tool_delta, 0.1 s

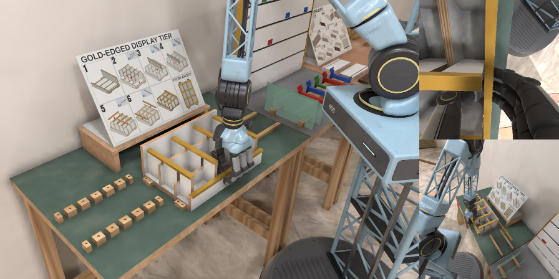R 84 723 919, 1 100 -1, 72 -1 -70, 5, tips 0 -16 174, 30 12 177, 0 13 176, -30 13 176. Base. Camera 768, 2 55 84, 100 -3 0

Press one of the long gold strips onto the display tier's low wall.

R500499502500500500495t500536478i500482492m500482492r500483493 B500500500
